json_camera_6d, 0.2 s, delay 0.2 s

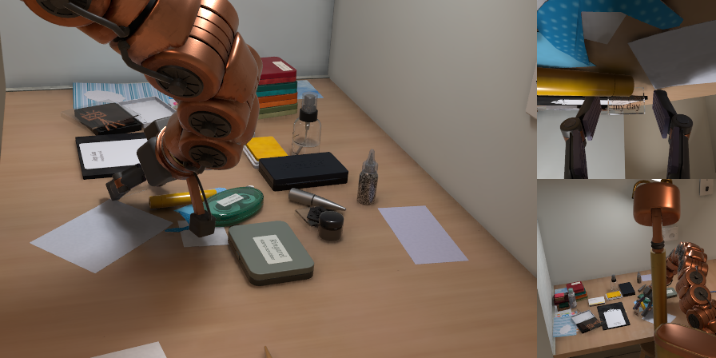R -175 5 1001, -53 29 79, -75 26 -60, 58. Camera 1236, 5 -89 -45
{"arm": {"position": [-0.175, 0.005, 1.001], "rotation": [0.384, 0.920, -0.081, -0.754, 0.261, -0.603], "gripper": 0.058}}

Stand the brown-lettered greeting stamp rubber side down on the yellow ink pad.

{"arm": {"position": [-0.175, 0.005, 1.001], "rotation": [0.383, 0.920, -0.082, -0.754, 0.261, -0.603], "gripper": 0.034}}
